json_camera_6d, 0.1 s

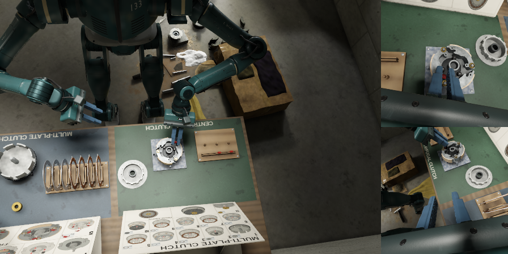R -313 -36 1069, 57 32 76, -1 93 -38, 29. L -55 54 1204, -16 87 46, -99 -12 -10, 10. Base. Camera 2036, 13 -37 -92
{"right": {"position": [-0.313, -0.036, 1.069], "rotation": [0.825, -0.207, -0.526, -0.009, 0.926, -0.379], "gripper": 0.029}, "left": {"position": [-0.055, 0.054, 1.204], "rotation": [0.033, 0.473, -0.881, -0.987, -0.122, -0.102], "gripper": 0.010}, "base": [0.000, 0.000, 0.000]}

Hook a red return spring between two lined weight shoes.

{"right": {"position": [-0.313, -0.036, 1.069], "rotation": [0.825, -0.207, -0.526, -0.009, 0.926, -0.379], "gripper": 0.029}, "left": {"position": [-0.057, 0.056, 1.209], "rotation": [0.034, 0.472, -0.881, -0.987, -0.122, -0.103], "gripper": 0.000}, "base": [0.000, 0.000, 0.000]}
